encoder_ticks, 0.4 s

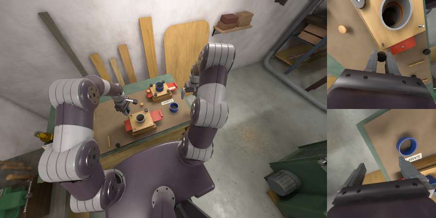R joints 30 24 19 98 0 38 -17, 404 -390 998, 1 0 -100, 23 97 0, 94. L joints -18 27 27 87 0 38 69, 460 61 969, 1 0 -100, -78 62 0, 25. Torso joints 753. Base. Camera 7 -28 1615, 50 -20 -84, -37 -93 0
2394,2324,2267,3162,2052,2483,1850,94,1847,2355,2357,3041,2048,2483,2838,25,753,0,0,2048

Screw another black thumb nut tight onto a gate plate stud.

2394,2323,2268,3163,2052,2483,1849,94,1834,2350,2367,3054,2049,2467,2845,0,753,0,0,2048
